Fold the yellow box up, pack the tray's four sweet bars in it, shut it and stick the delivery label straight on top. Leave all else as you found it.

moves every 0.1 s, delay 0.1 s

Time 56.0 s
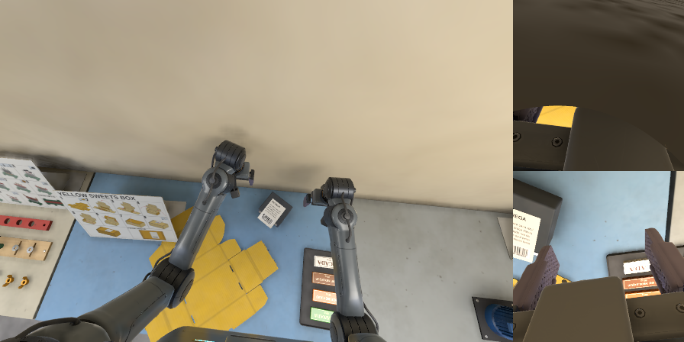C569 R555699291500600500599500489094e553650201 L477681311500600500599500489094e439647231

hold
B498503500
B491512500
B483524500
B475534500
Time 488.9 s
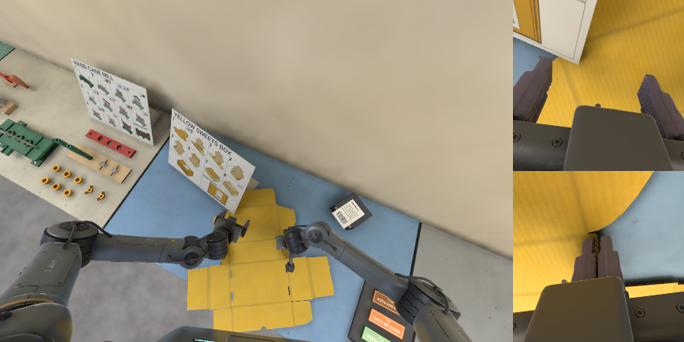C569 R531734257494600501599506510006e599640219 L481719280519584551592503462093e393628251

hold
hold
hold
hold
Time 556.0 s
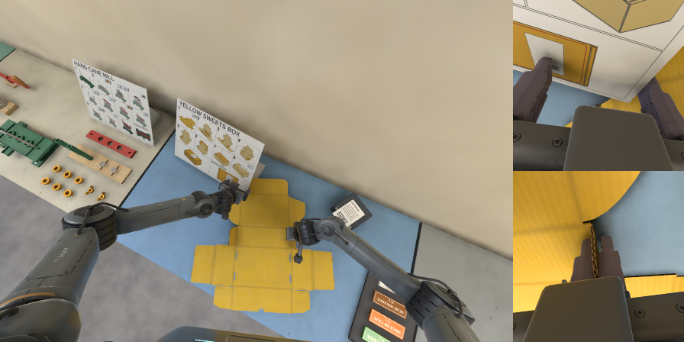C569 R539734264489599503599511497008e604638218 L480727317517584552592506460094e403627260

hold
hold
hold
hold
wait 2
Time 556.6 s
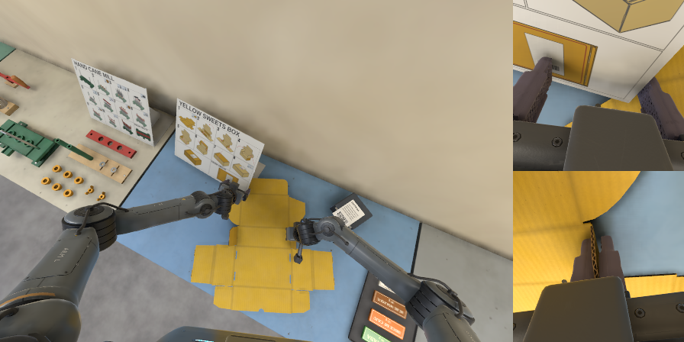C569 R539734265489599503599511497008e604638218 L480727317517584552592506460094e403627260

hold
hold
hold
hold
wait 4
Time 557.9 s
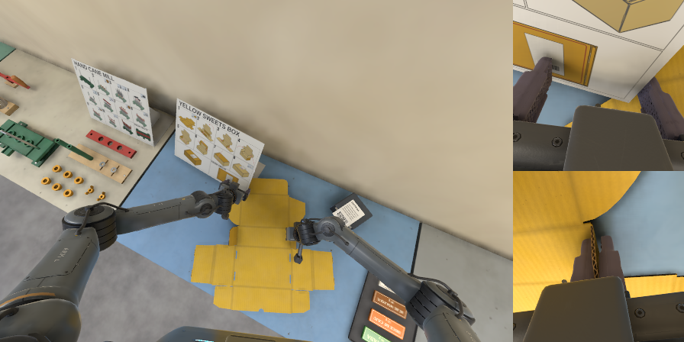C569 R539734264489599503599511497008e604638218 L480726317517584552592506460094e403627260

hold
R515505489
hold
hold
hold
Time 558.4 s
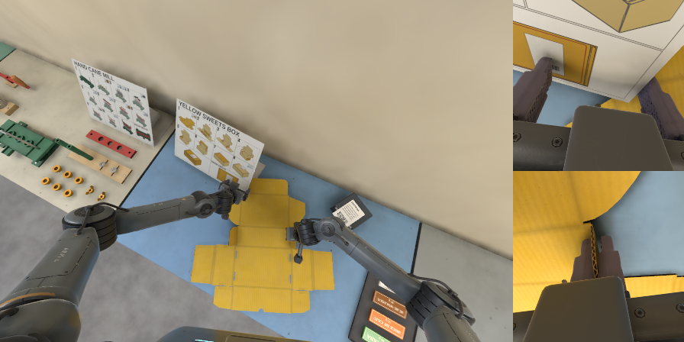C569 R539734264489599503599511497008e604638218 L480727317517584552592507460094e403627260

hold
R515504489500502494500
hold
hold
hold
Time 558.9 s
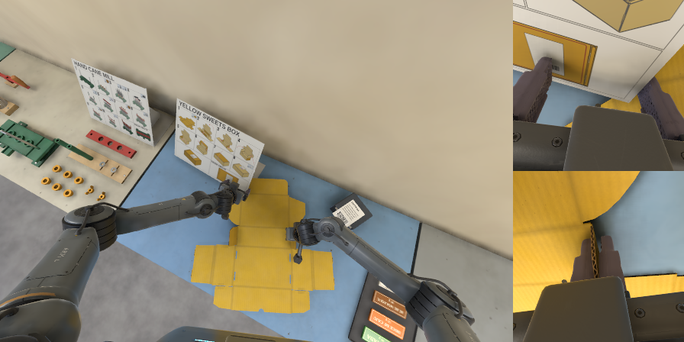C569 R539734264490599503599510496008e604638218 L480727317516584552592507460094e403627260

hold
hold
hold
hold
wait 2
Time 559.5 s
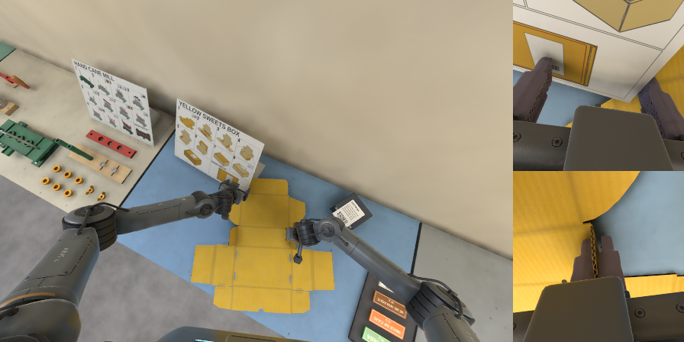C569 R540734264490599503599510496008e604638218 L480727317516584552592507460094e403627260

hold
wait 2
R515505489
hold
hold
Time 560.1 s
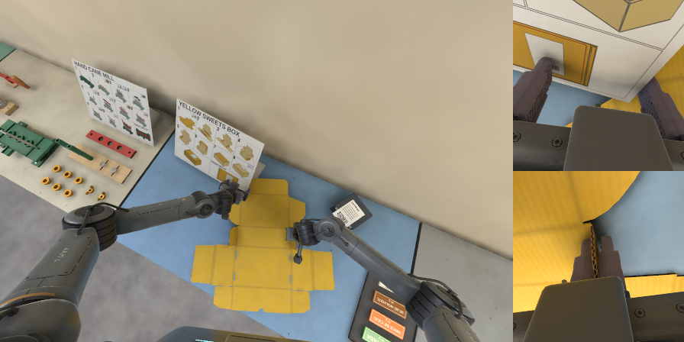C569 R540734264490599503599510496008e604638218 L480727317516584552592507460094e403627260

hold
hold
hold
hold
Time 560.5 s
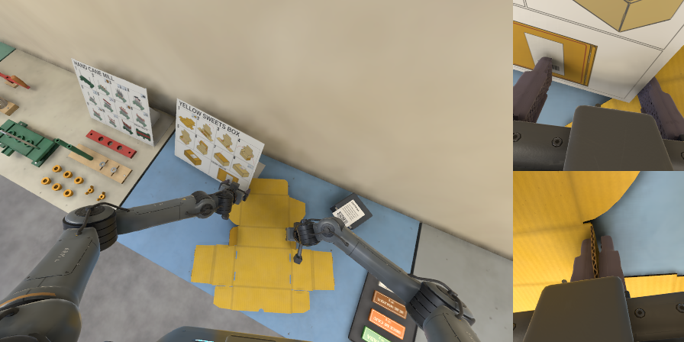C569 R540734264490599503599510496008e604638218 L480727317516584552592507460094e403628260

hold
hold
hold
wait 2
R516505489
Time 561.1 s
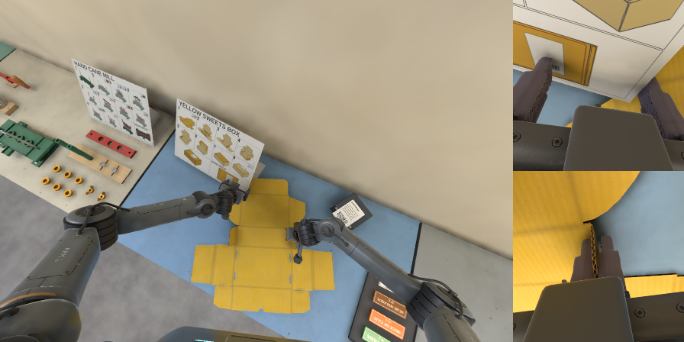C569 R540734264490599503599510496008e604638218 L480727317516584552592508461094e404628260

hold
hold
hold
hold
hold
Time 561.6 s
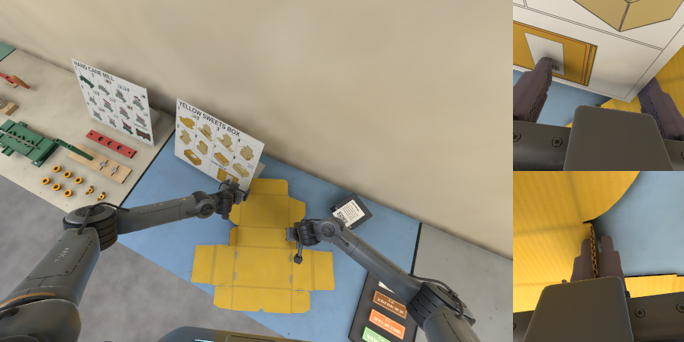C569 R540734264490599503599511496008e604638218 L480727317516584552592507460094e404628260

hold
hold
hold
hold
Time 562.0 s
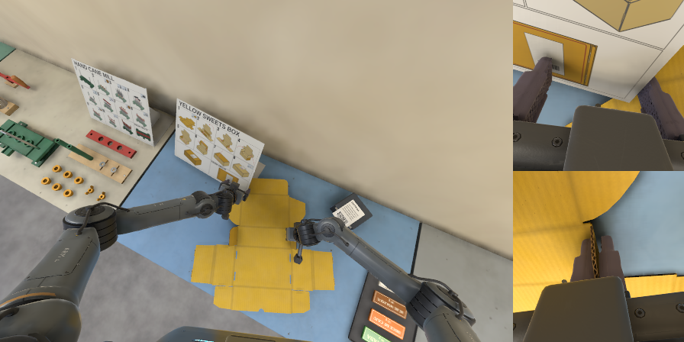C569 R540734264490599503599511496008e604638218 L480727317516584552592507460094e403628260

hold
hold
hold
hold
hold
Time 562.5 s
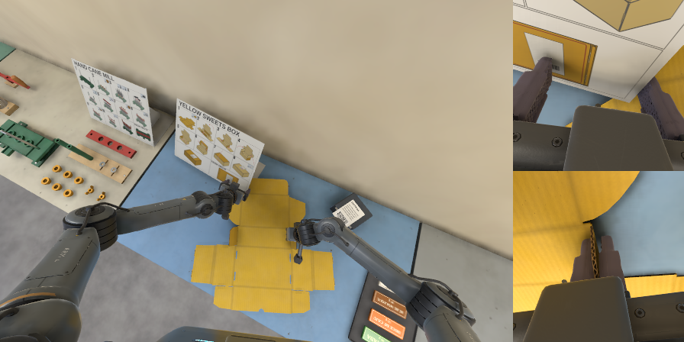C569 R540734264490599503599510496008e604638218 L480727317516584552592507460094e403628260

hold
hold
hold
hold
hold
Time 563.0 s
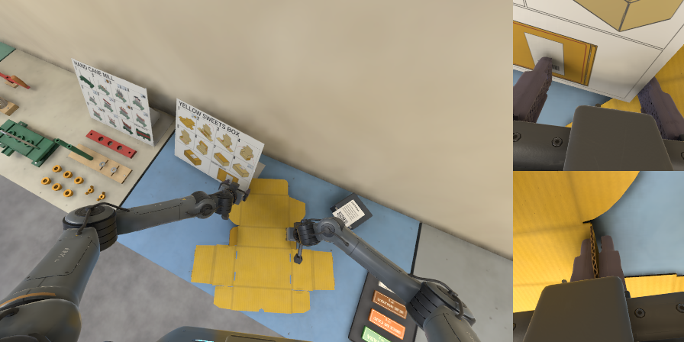C569 R540734264490599503599510496008e604638218 L480727317516584552592507460094e403628260

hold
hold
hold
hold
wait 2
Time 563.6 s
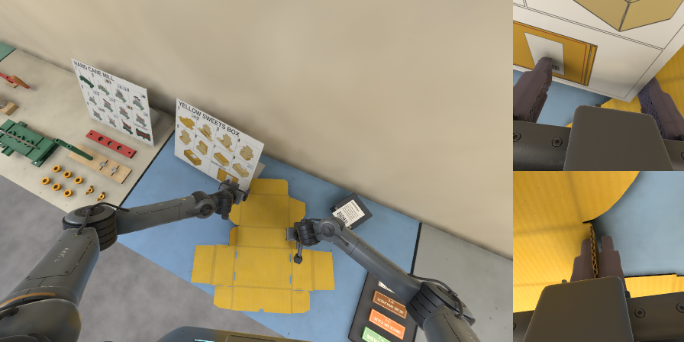C569 R540734264490599503599510496008e604638218 L480727317516584552592507460094e403628260

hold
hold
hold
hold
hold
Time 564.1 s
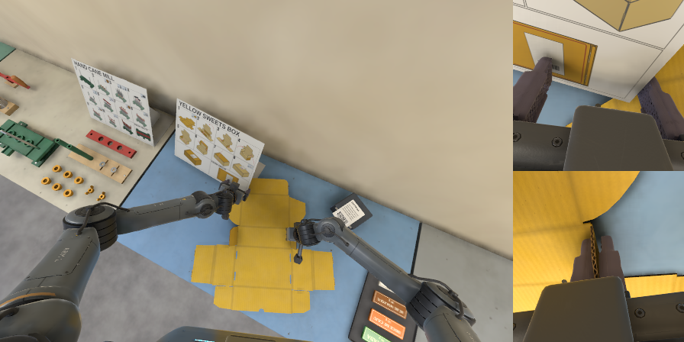C569 R540734264490599503599510496008e604638218 L480727317516584552592507460094e403627260

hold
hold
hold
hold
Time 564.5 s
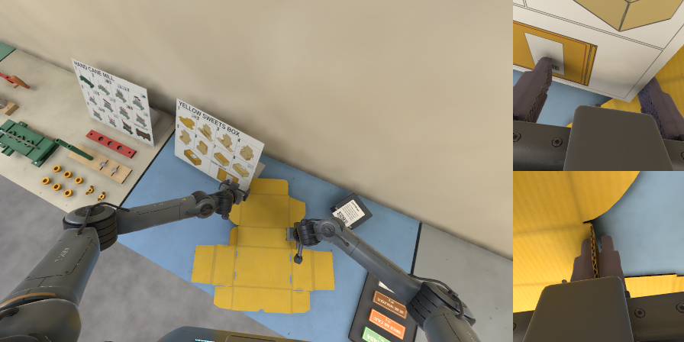C569 R540734264490599503599510496008e604638218 L480727317516584552592507460094e403627260

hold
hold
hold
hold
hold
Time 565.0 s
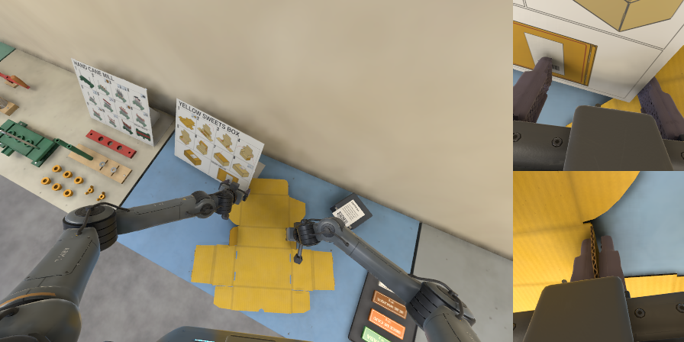C569 R540734264490599503599510496008e604638218 L480727317516584552592507460094e403628260

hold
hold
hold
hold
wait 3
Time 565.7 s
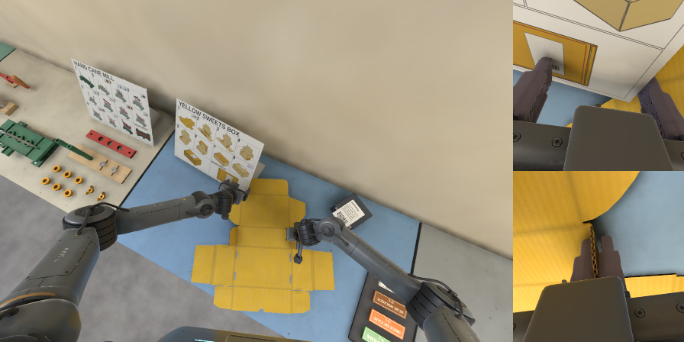C569 R540734264490599503599510496008e604638218 L480727317516584552592507460094e403627260

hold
R515505489
hold
hold
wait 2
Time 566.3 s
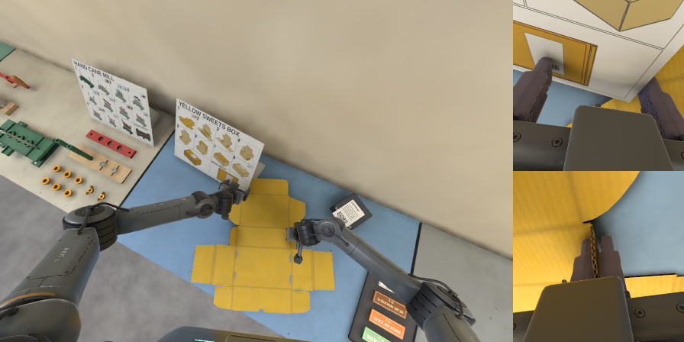C569 R540734264490599503599510496008e604638218 L480727317516584552592507460094e403627260

hold
hold
L484506510500496502500
hold
L484506511500495502500
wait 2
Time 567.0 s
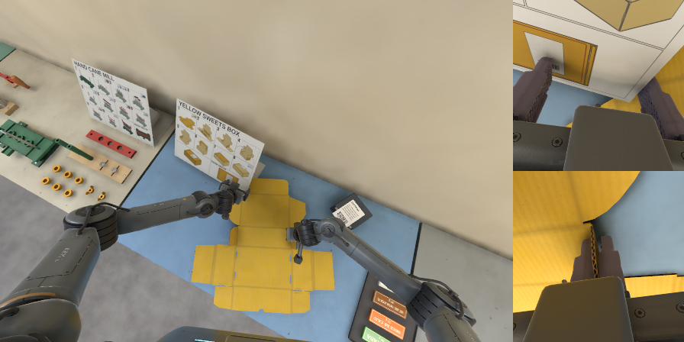C569 R540734264490599504599510496008e605638218 L480727317515584552592507461094e404628260

hold
hold
L484506511500495502500
hold
R515505488
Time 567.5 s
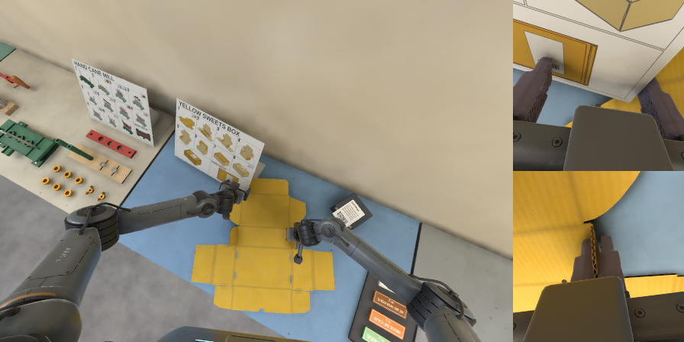C569 R540734264490599504599510496008e605638218 L480727317515584552592507462094e404628260

R515505488
L484505511501495502500
hold
hold
hold
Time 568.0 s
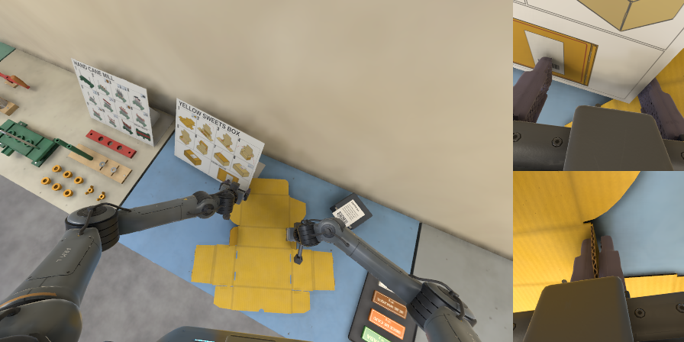C569 R540734264490599504599510496008e605638217 L480727317514584552593507463094e404628260

L484505511500495502500
L484505512
hold
L484505512501495502500
hold
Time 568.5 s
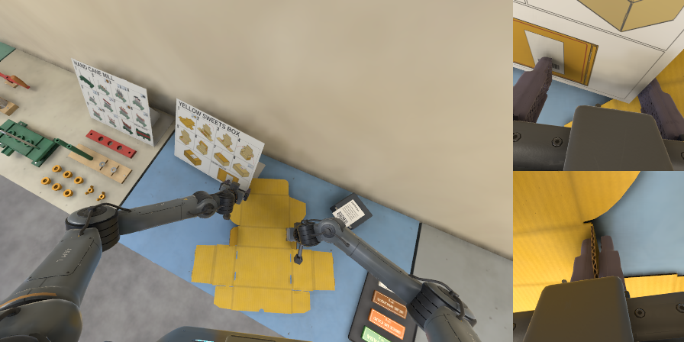C569 R540734264490599504599510496007e605638217 L480727317514584552593507463094e404628260

hold
L484505512500495502500
hold
hold
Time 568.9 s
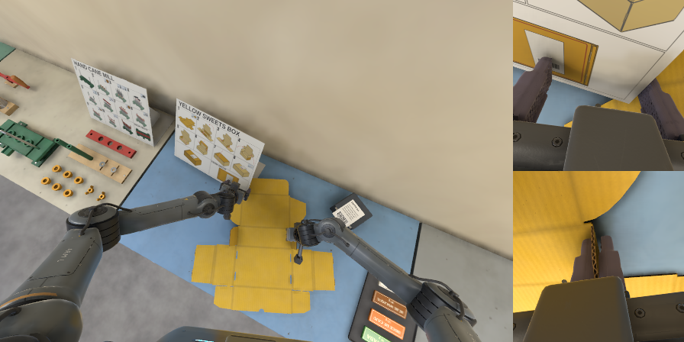C569 R540734264490599504599510496007e605638217 L480727317513584552593508464094e405628260

L483504512501495501500
hold
hold
hold
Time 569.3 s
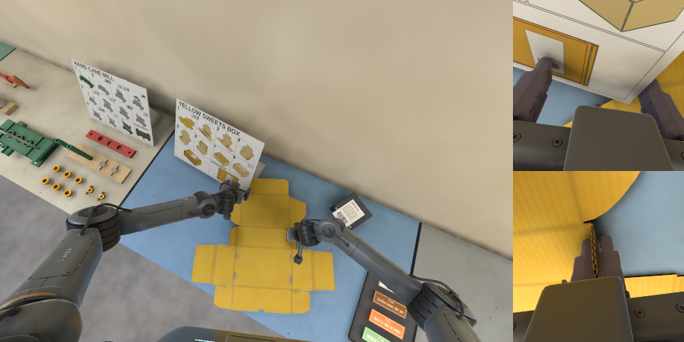C569 R540734264490599504599510496007e605638217 L480727317514584553593507464094e405628260

hold
hold
hold
hold
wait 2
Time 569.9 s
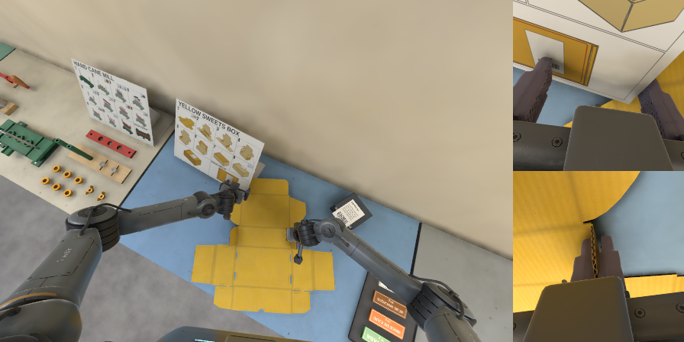C569 R540734264490599504599510496008e605638217 L480727317514584553593507464094e404628260

L484505512
hold
R515505488
hold
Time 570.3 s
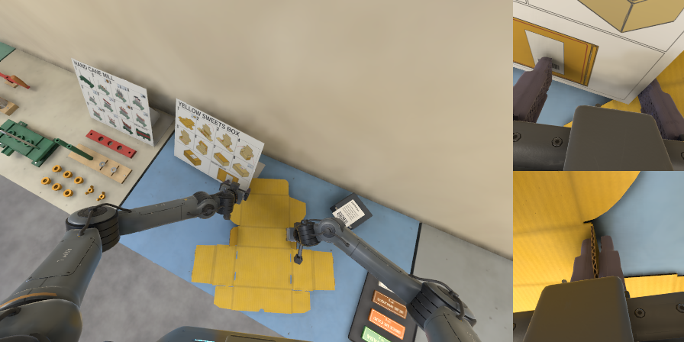C569 R540734264490599504599510496007e605638217 L480727317514584553593507464094e404628260

hold
hold
hold
hold
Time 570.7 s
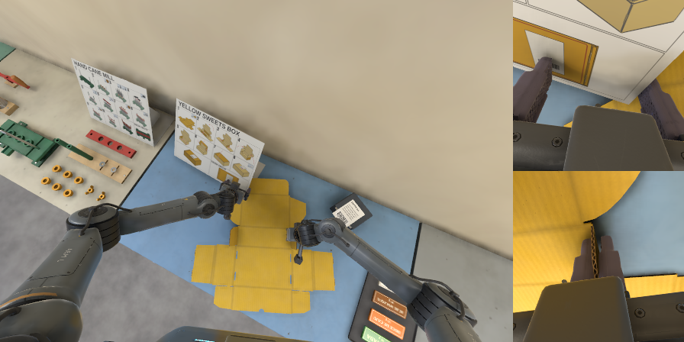C569 R540734264490599504599510496008e605637217 L480727317513584553593507465094e405628260

hold
hold
hold
hold
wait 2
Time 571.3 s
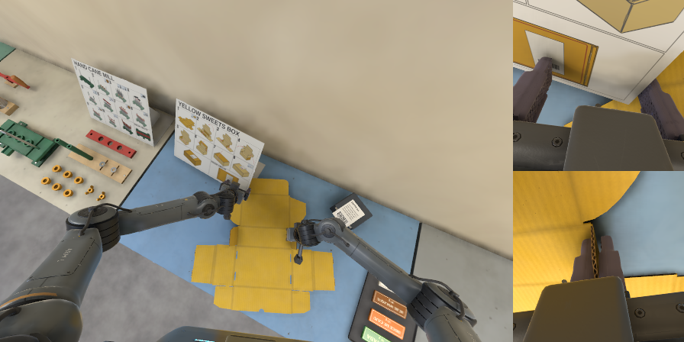C569 R540734264490599504599510496008e605638217 L480727317514584553593507465094e405628260

hold
L484505511
hold
hold
hold
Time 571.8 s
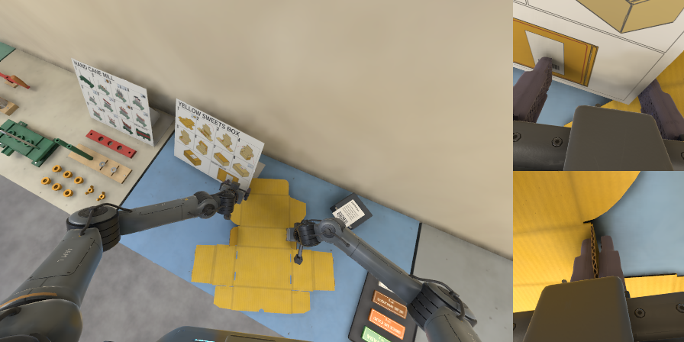C569 R540734264490599504599510496008e605638217 L480727317513584553593507465094e405629260

hold
hold
hold
hold
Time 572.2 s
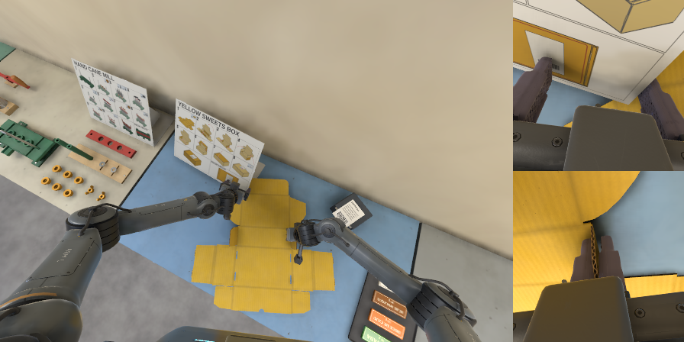C569 R540734264490599504599510496008e605638217 L480727317514584553593507465094e404628260

hold
hold
hold
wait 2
R515505488
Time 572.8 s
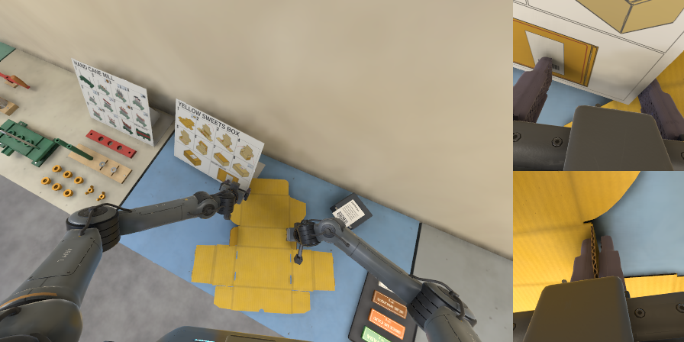C569 R540734264490599504599510496008e605638217 L480727317513584553593507465094e405629260

hold
hold
hold
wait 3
R515505489
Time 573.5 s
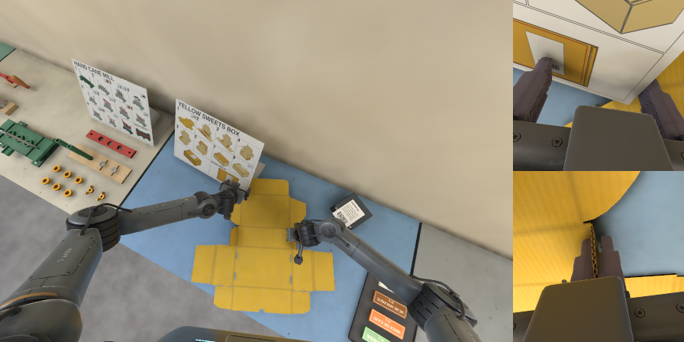C569 R540734264490599504599510496008e605638217 L480727317513584553593507465094e405628260

hold
hold
hold
hold
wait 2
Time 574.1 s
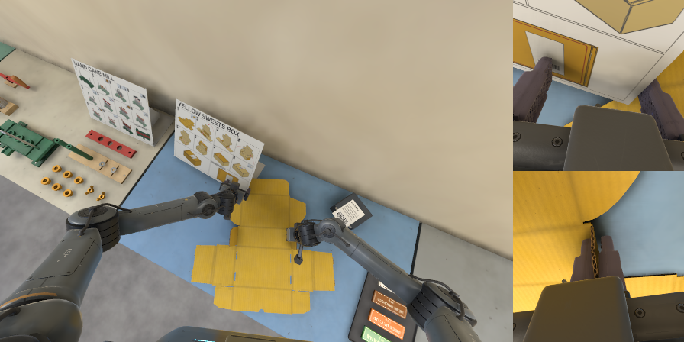C569 R540734264490599503599510496008e605638217 L480727317513584553593507465094e405628260

hold
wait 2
L484505511500495502500
hold
hold
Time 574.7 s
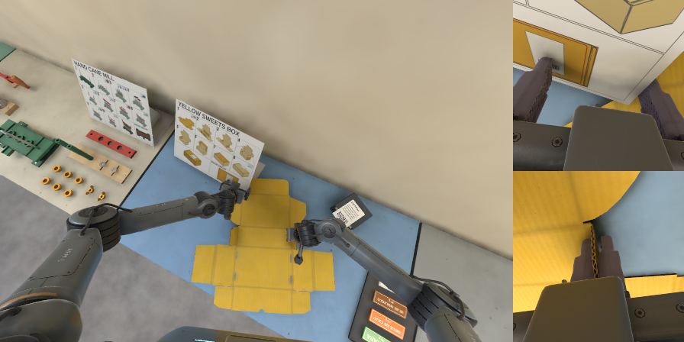C569 R540734264490599504599510496008e605637217 L480727317513584553593508465094e405629260

hold
hold
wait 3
L484505511500495501500
hold
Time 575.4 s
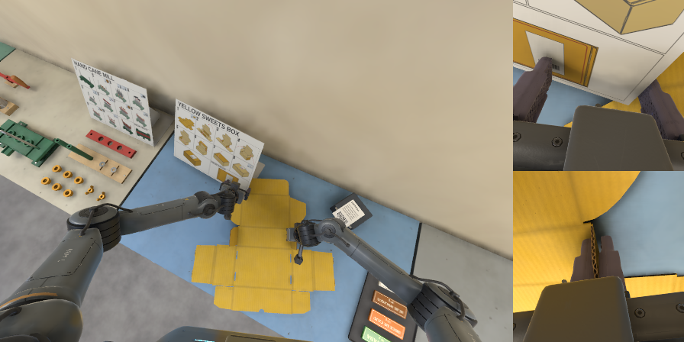C569 R540734264490599504599510496008e605637217 L480727317512584553594508466094e405629260

hold
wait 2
L485505511
R515505488
L485505512500495502500
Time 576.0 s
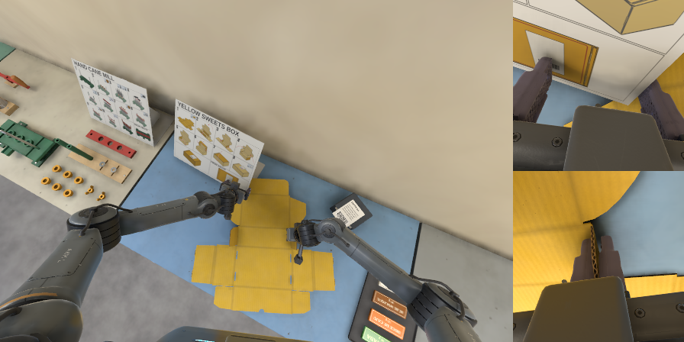C569 R540734264490599504599510496008e605637217 L480727317512584553594507466094e405629260

hold
hold
hold
hold
hold
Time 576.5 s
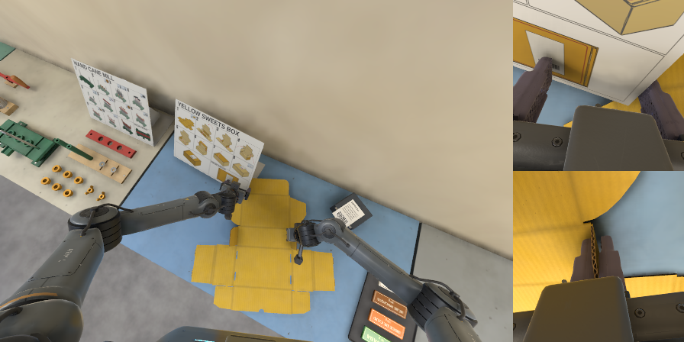C569 R540734264490599504599510496008e605637217 L480727317512584553594508467094e405629260

hold
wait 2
R515505488499501495500
hold
hold
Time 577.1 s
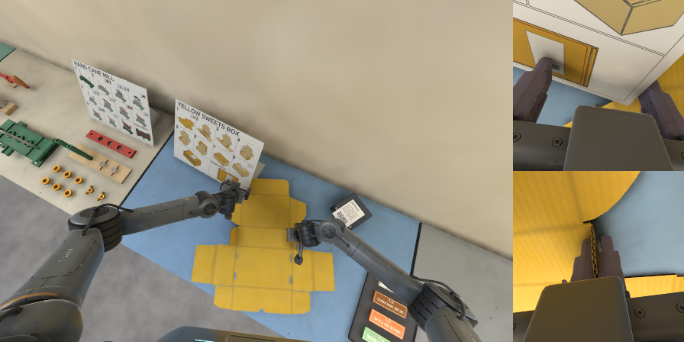C569 R540734264490599504599511496008e605637217 L480727318511584553594508467094e405629260

hold
hold
hold
L484505511500495501500
hold
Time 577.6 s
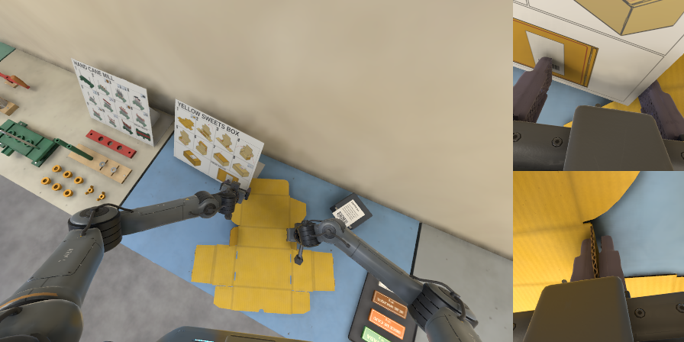C569 R540734264490599504599511496008e605637217 L480727318512584553594508467094e405629260

hold
hold
hold
hold
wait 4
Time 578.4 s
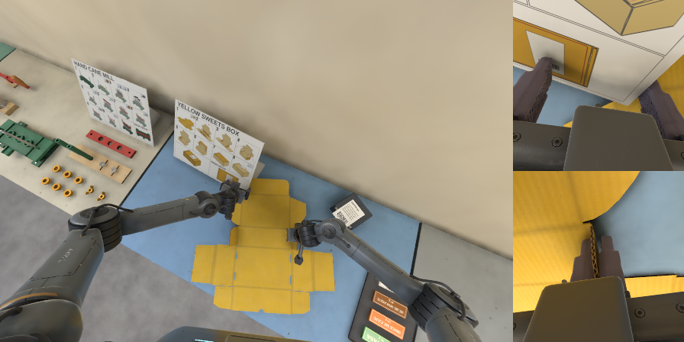C569 R540734264490599504599511496008e605637217 L480727318512584553594507467094e405629260

hold
hold
hold
hold
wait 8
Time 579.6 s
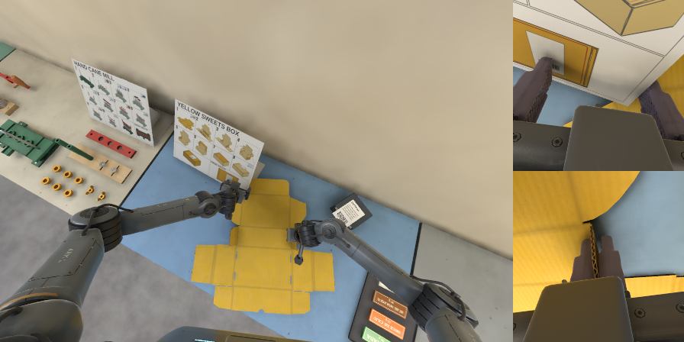C569 R540734264490599504599511496008e605637217 L480727318511584553594508468094e406629260

hold
R516505489
hold
hold
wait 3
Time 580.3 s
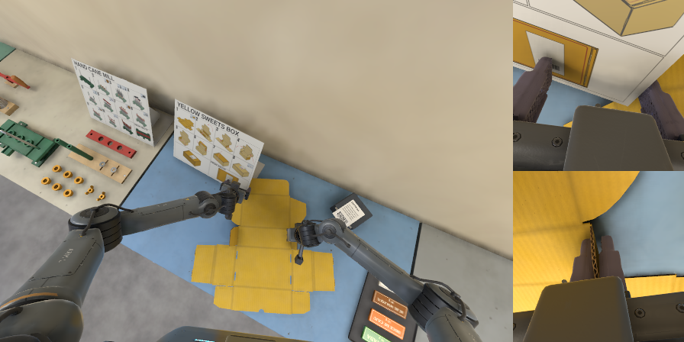C569 R540734264489599504599511496008e605637217 L480727318511584553594508468094e405629260

R515505488
hold
hold
hold
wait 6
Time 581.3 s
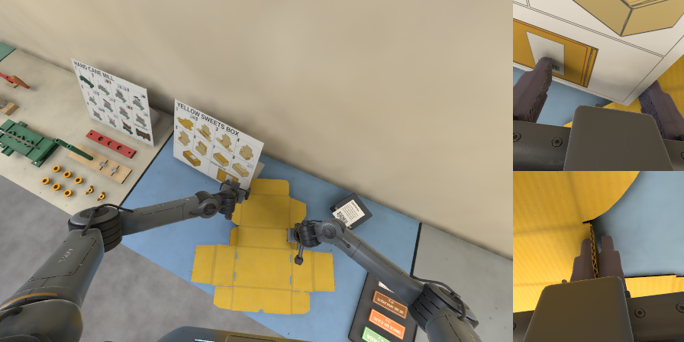C569 R540734264490599504599511496008e605637217 L480727318511584553594508468094e405629260

hold
hold
hold
hold
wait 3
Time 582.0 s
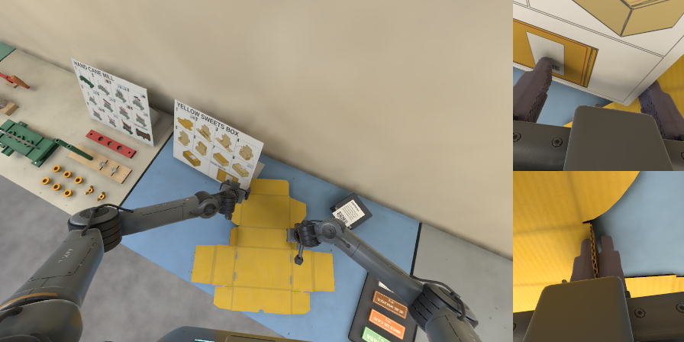C569 R540734264490599504599511496008e605637217 L480727318511584553594508468094e405629260

hold
hold
hold
hold
hold
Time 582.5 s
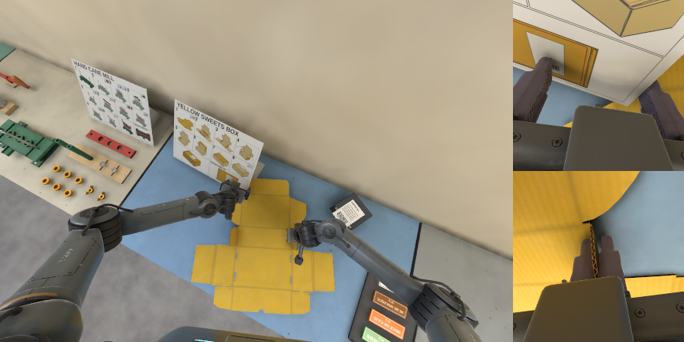C569 R540734264490599504599511496008e605637217 L480727318511584553594508468094e405629260

hold
R516505489 L485506511
hold
R516505488499502495500
L485506511500495501500
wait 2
